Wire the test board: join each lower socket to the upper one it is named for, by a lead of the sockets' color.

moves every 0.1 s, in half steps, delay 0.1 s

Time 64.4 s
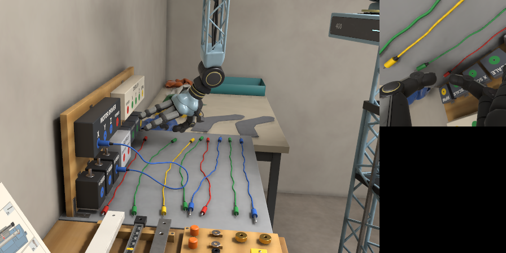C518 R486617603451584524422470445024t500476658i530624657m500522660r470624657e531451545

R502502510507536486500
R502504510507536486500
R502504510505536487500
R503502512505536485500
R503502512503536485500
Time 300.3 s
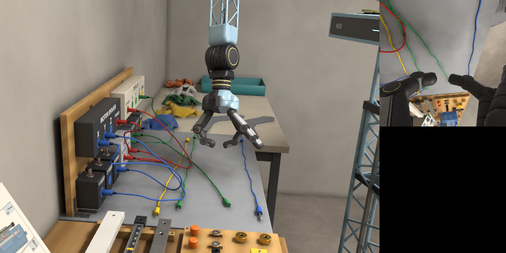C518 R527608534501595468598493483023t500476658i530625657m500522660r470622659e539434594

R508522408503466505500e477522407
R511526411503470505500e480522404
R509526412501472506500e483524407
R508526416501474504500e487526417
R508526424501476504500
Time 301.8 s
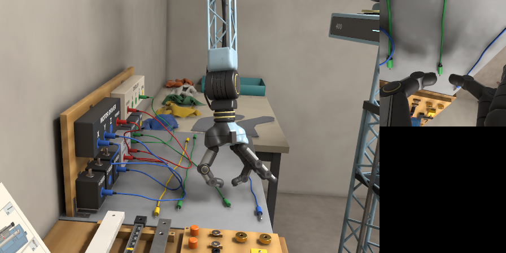C518 R531624497508596474596499527023t500476658i530625657m500522660r470622659e530450558

R503540495
R500532498
R500518498
hold
hold
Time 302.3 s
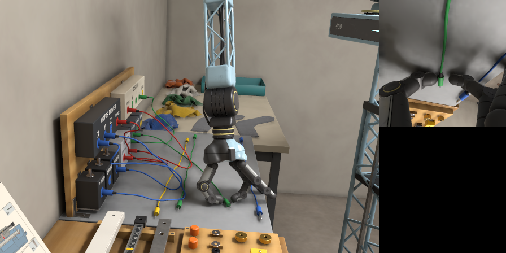C518 R531633495509596474596498528022t500477657i530626655m500522660r470622659e529459556

R502508498m500499500r500502498
R502510498t500503500m500495500
R502510498t500503501
hold
Rt500502501m500496501
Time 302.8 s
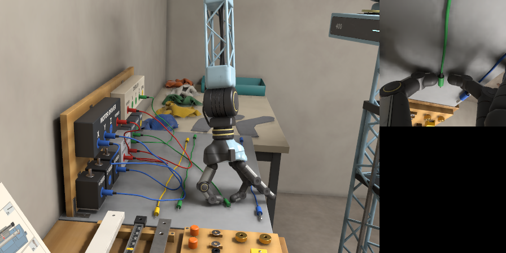C518 R531633494509596474596498528017t500478657i530627655m500519659r470622660e529460555

Rt500502501m500496501
Rt500502501m500496501
Rt500503501m500496501
Rm500496501
R502506500t500498501m500501500
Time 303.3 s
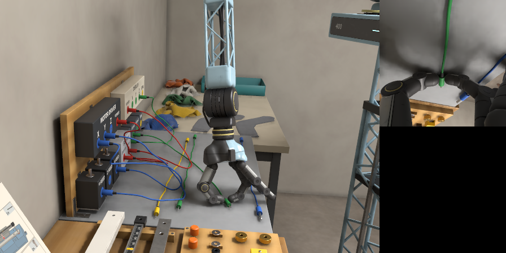C518 R531633494509596474596499528009t500481657i530627654m500513659r470621660e529459555

R502492502t500506497i500494505m500488493r500501499
R501474504t500515491i500493506m500475483r500498502
R497460507t500521486i500493506m500469476r500494505
R497458507t500519488i500492506m500474482r500491507
R499474504t500519489i500492506m500477486r500490507
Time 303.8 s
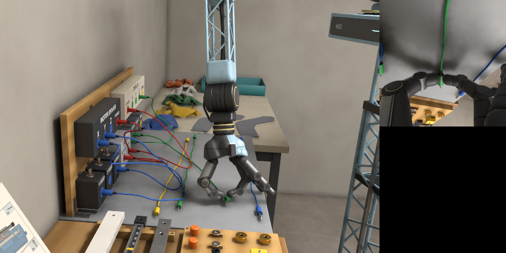C518 R531629495509596474596499528005t500481658i530621660m500510658r470619662e529455556

Rt500512494i500492506m500487495r500490507
Rt500513493i500492505m500485493r500493505
Rt500501502i500511491m500503506r500515488
Rt500505501
hold
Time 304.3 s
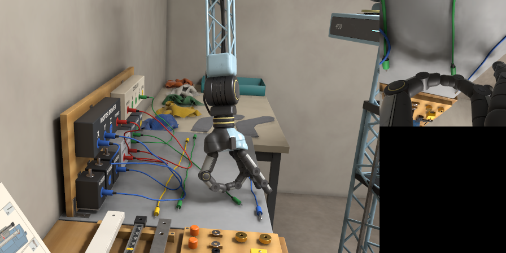C518 R531625496509596474596499528000t500485658i530612666m500503656r470610669e530452558

Rm500502502
Rt500500498m500506501
Rt500493498i500501500m500512501r500501499
Rt500489499m500514500
Rt500490500
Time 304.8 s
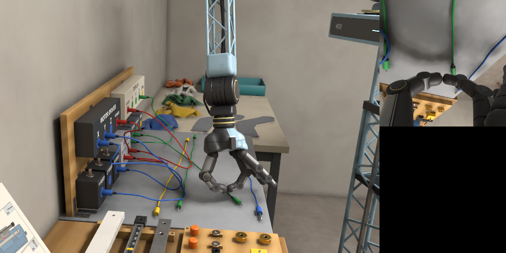C518 R531626496509596474596499528002t500486658i530625656m500512660r470624657e530452558

hold
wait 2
Rt500499500
hold
R503498503500496500500
R511492512500488500500
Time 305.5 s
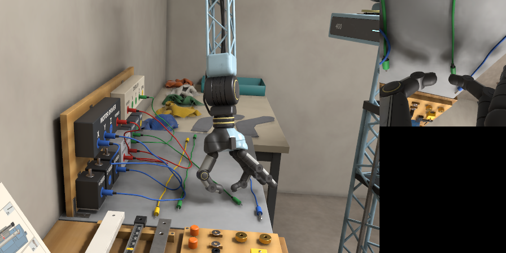C518 R531626496509596474596499528023t500476658i530625657m500522660r470625657e530452558

R521486522500478500500
R524484525500474500500
R519486522500478500500
R512492510500488500500
R505498503500496500500
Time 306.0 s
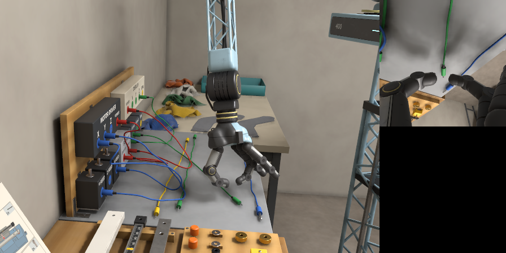C518 R535622501513596476590499544023t500476658i530625657m500522660r470625657e530452567

hold
hold
R505520493
R509538484500498500500
R508544482
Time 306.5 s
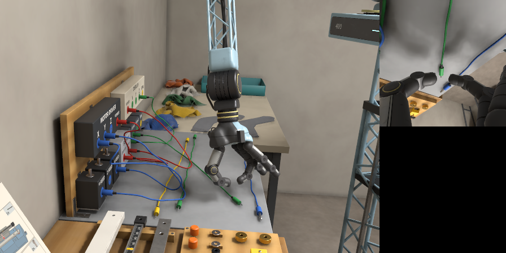C518 R536624501513596476589499546023t500476658i530625657m500522660r470625657e530453567

R504538489500498500500
R503532497
R502526500
R500514500
R500506502
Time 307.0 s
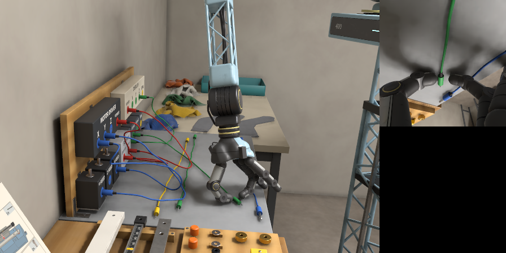C518 R537633498514596476588499547022t500476657i530626655m500522660r470625657e528461562

R500506502m500500501
Ri500497502
Rt500500501m500499501
Rt500504501i500498502m500496501
hold
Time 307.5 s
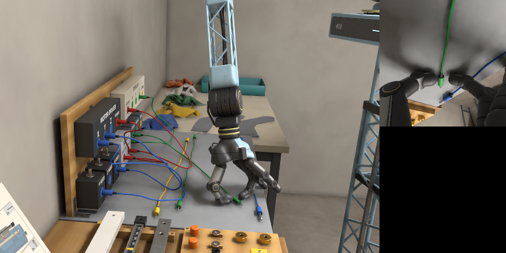C518 R538633498514596477588499547022t500476657i530626655m500521659r470625657e528461561

R500508500m500496501
Rt500503501m500496501
Rm500496501
Rt500502501m500496501
Rt500503501m500496501
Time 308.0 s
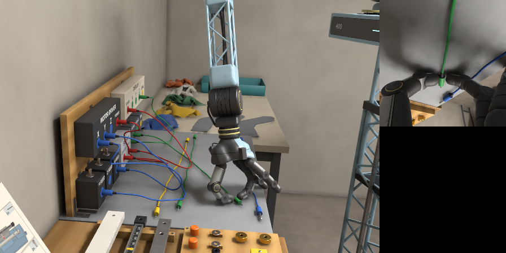C518 R537633498514596477588499547011t500481657i530627655m500515659r470625657e528461561

Rm500496501
Rt500502499i500497503m500494497r500499501
Rt500511494i500494505m500481488r500494505
Rt500518488i500491508m500470477r500493506
Rt500520487m500468475r500492506
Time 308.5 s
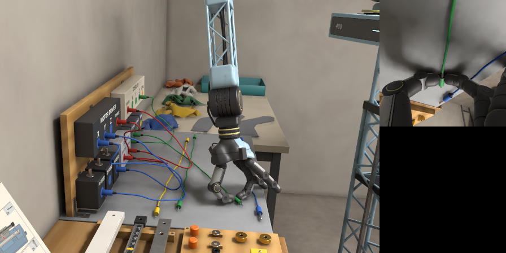C518 R537634498514596477588499547006t500483656i530627655m500512659r470623658e528461561

Rt500522486i500493506m500466474r500492506
Ri500492507r500492506
Rr500492505
Rr500492505
Rm500466473r500492505
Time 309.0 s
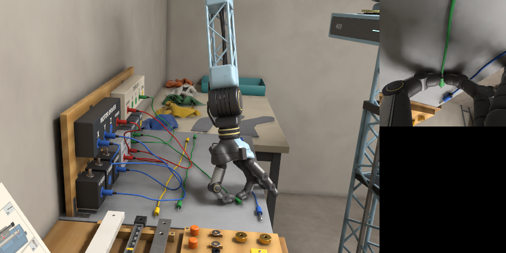C518 R538633498514596477588498547005t500483656i530626656m500512659r470611668e528462562

Rr500492505
Rr500492505
R498504500r500493504
R497490503
R495472505
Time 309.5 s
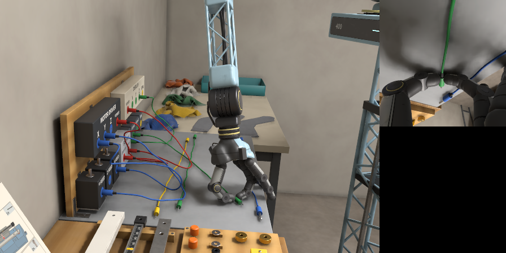C518 R538633498515596477588498547005t500483657i530625656m500511659r470599675e528462562

R495460507i500493506m500466472r500499500
R497460507t500521486i500492506m500467474r500499500
R498474502t500518489i500492506m500471479r500497501
R498490502t500515491i500492506m500476483r500493503
Rt500512493i500492505m500480487r500493503
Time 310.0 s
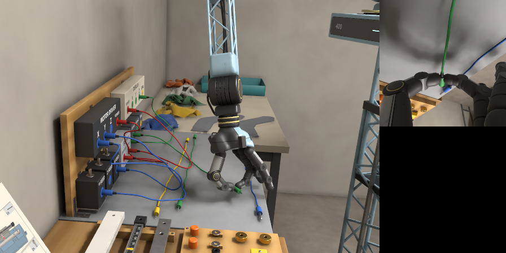C518 R537625499514596476588499547005t500484657i530614666m500511660r470596676e529455565

R500500500t500510494i500492505m500483489
Ri500493504r500500499
Ri500493504r500503499
hold
R500500498r500503499
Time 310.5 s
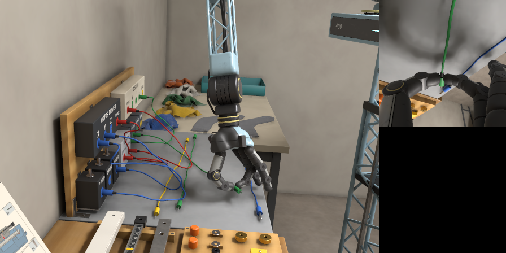C518 R537625499514596476588499547005t500483657i530603673m500511660r470591678e529455566

hold
hold
hold
R496474517502506498500
R489448535503512493500
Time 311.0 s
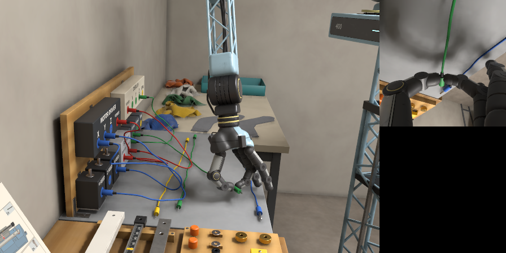C518 R537625499514596476588499547005t500483657i530600675m500511660r470593677e529455566

R486430555504520489500t500511493i500499500m500481487r500501499
R486432565505526487500t500514492m500478485
R488444566505532487500t500516490i500499500m500475481
R494462563505534485500t500518488i500498501m500471478
R496476562503534485500t500520487i500497501m500469475
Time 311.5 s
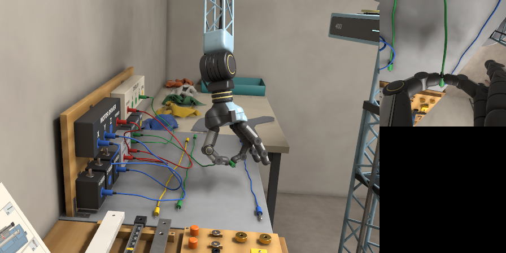C518 R534610512517596477595490528005t500483657i530598675m500511660r470594676e534445588

R494484563501536485500t500522485i500497501m500466472
R495486561501536487500
R497486560499534488500t500524484i500499500m500464471
R497484560499534488500
R495484561499536486500
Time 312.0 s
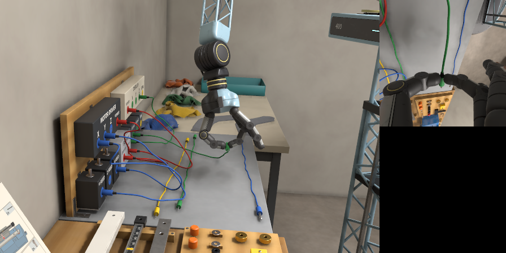C518 R533605529521594472597477496005t500484657i530595676m500512660r470594676e540443608

R495486561497536486500
R495486561495534487500
R495486561495534489500
R493486559495534489500
R492486555495534487500
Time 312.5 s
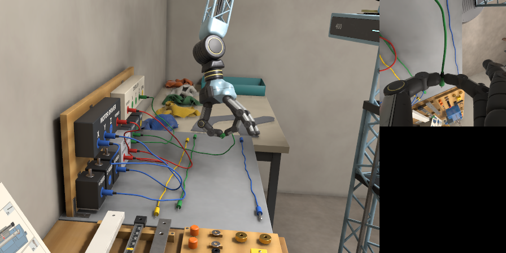C518 R532601545520590462588466466004t500484658i530594676m500512661r470594676e550444629

R490486556493534487500
R486486556492534490500
R484488555492534490500e552516566
R478488550489534488500e551520562
R476488547489534488500e550524558
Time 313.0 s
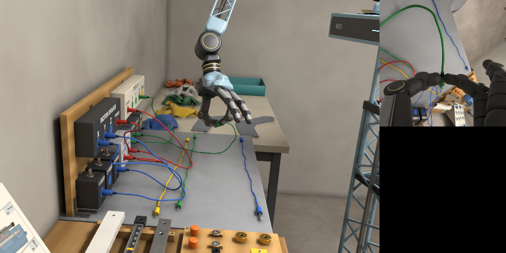C518 R529597559516586451569455443004t500484658i530594676m500512661r470594676e563446648

R473488545487534489500m500463469e552530558
R469488544486534491500
R464490541486534491500
R459492538486532491500
R454492531484532491500
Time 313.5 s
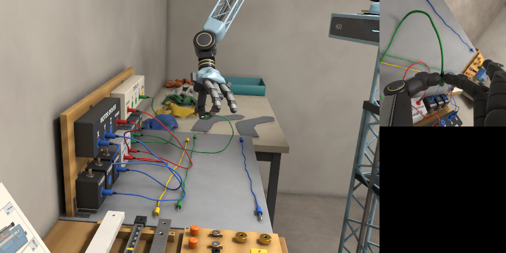C518 R521594571507578438543441431004t500484658i530594676m500512661r470594676e577454662

R449492530482532492500
R445492529480532494500
R442492525480532494500
R439494522479532497500
R435496521479532499500
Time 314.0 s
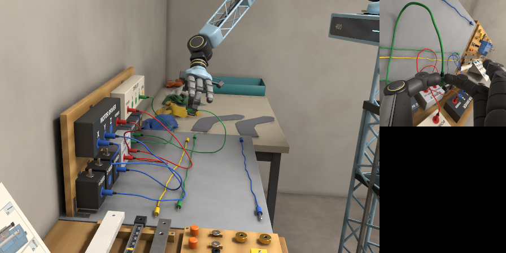C518 R506591578492567426518428433004t500484658i530594676m500512661r470594676e586467671

R429496520479532499500
R426496517481528498500
R426500508484524500500
R427502502486520501500
R432502499488516503500
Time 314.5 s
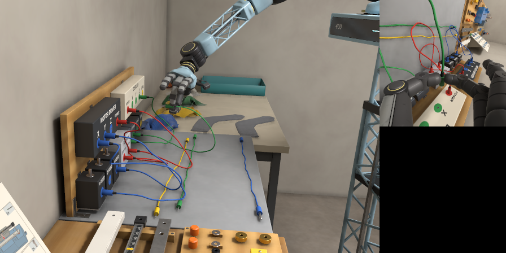C518 R487590582474554420500417445004t500484658i530594676m500512661r470594676e591484675

R440502499492514502500
R463502498
R487500497498504502500
Rt500522485i500499501m500465471
R502500500t500519487i500496502m500469475r500496502
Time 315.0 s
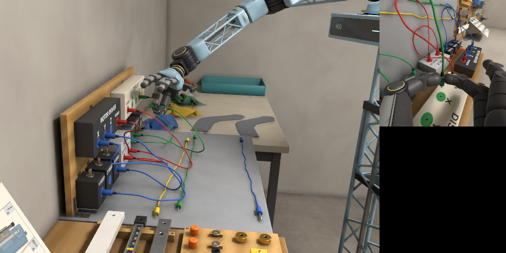C518 R474590582466548419495413450004t500484658i530594676m500512661r470594676e588492673

Rt500516490i500491503m500473480r500492503
Rt500513492i500493503m500477485
Rt500511493i500498501m500480487r500498501
Ri500504499r500503499
R498500500i500505498r500505498
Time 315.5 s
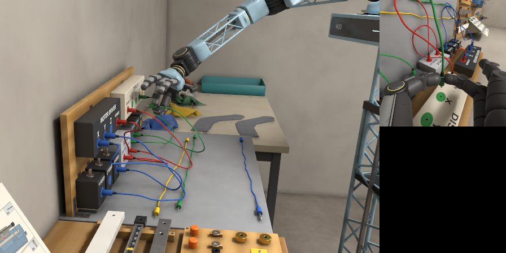C518 R475590582465548419496413450004t500484658i530588679m500512661r470588679e588493673

R482498502502500498500
R464496506503500497500i500503498r500503499
R454498506505498497500
R458500503505498495500
R467502499
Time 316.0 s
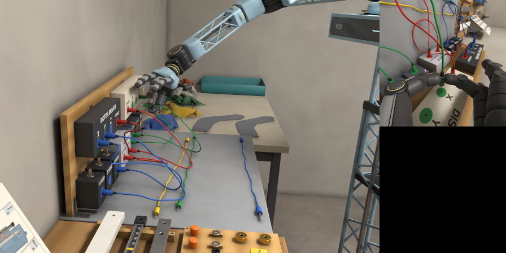C518 R468590583467550420495414449004t500484658i530593677m500512661r470593677e583491669

R477504497
R483504496
R485502497
R491502498
Rt500512493i500501500m500478485r500501500
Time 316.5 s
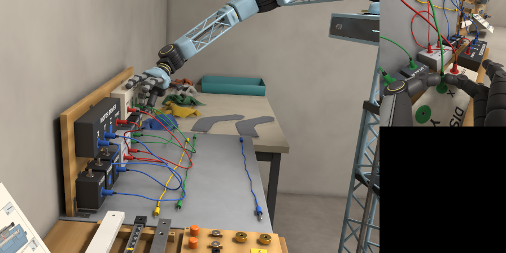C518 R462591583468552421493415448004t500484658i530593676m500512661r470593677e577491665

Rt500514491m500475482
R496500501t500517489m500472479
Rt500520487m500468474
R495498505t500522484m500465470
R492496508t500523484m500464469
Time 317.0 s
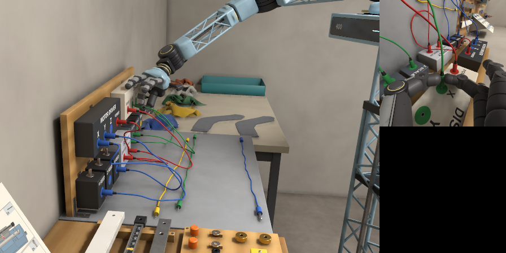C518 R462591582468552421493415448004t500484658i530594676m500512661r470595677e577491665

R492496508
R494496508
hold
hold
R489498505500502502500
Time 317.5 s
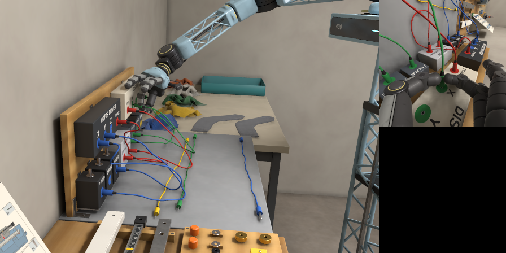C518 R462590583468552420493415448004t500485658i530594676m500512661r470595677e576491665

R482498504
R483498506
hold
hold
hold
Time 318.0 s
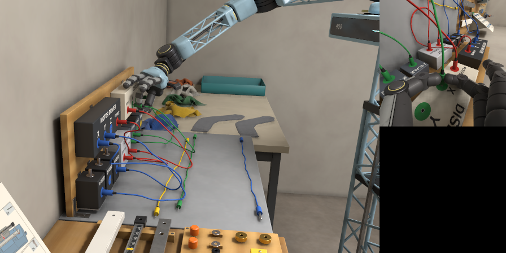C518 R460590583468552421494415448004t500485658i530594676m500512661r470594677e576491664

R488500501
R482500502
hold
hold
hold
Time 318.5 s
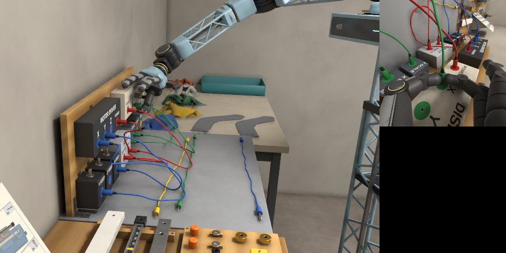C518 R459590583468552421494415448004t500485658i530594676m500512661r470594677e575492664

R494500501t500512492m500479487
R500500500500500500500t500501500m500499500
Rt500499500m500500501
R502502498m500501500
R511502495t500499500
R521502495t500498500m500501500
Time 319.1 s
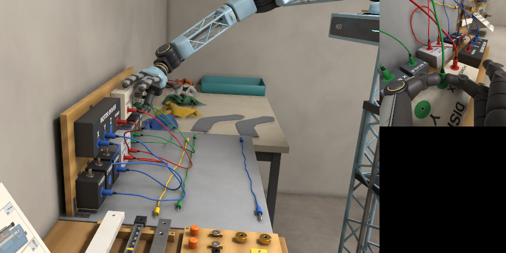C518 R459590584468552421494415448006t500484658i530594676m500513662r470594677e576491664

R527502494499504504500t500495499i500502499m500504499r500502499
R525502492498510509500t500491499i500515492m500508498r500516491
R515504493497516513500i500520489r500519489
R505504495497518515500t500498500i500520488m500504499r500519488
R501502496498514511500i500516489m500500501r500515489
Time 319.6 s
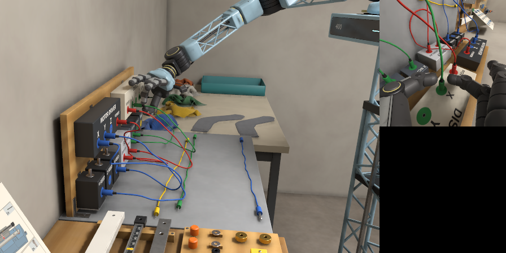C518 R464591582460549422495414449021t500476657i530607670m500520660r470607670e584495670

Ri500511492m500499500r500512491
R500500500i500507494m500499500
Rr500504497
Ri500503497r500501499
hold
